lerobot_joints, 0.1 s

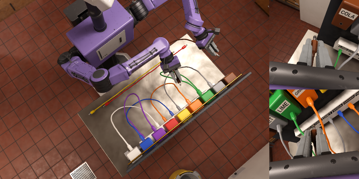R joints 122 -8 82 84 35 105 90, 520 144 288, 81 -5 -58, -31 -88 -36, 15. L joints 151 86 51 125 37 87 29, 535 397 299, 79 21 -58, 26 -97 -1, 15. Torso joints 735. Base. Camera 593 -211 1345, -17 13 -98, 64 77 -1
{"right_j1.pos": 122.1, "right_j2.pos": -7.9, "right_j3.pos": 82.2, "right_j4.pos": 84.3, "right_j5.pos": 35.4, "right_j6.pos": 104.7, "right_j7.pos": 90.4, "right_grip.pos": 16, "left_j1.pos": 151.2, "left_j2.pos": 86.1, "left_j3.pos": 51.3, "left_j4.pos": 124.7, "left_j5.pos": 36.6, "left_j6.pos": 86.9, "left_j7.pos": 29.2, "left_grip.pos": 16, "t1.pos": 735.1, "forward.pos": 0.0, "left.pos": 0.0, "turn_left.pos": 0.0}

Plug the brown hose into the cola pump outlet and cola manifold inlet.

{"right_j1.pos": 115.1, "right_j2.pos": -11.8, "right_j3.pos": 85.9, "right_j4.pos": 74.4, "right_j5.pos": 32.3, "right_j6.pos": 89.5, "right_j7.pos": 88.1, "right_grip.pos": 0, "left_j1.pos": 150.6, "left_j2.pos": 85.6, "left_j3.pos": 52.4, "left_j4.pos": 116.4, "left_j5.pos": 53.5, "left_j6.pos": 73.1, "left_j7.pos": 15.5, "left_grip.pos": 0, "t1.pos": 735.1, "forward.pos": 0.0, "left.pos": 0.0, "turn_left.pos": 0.0}
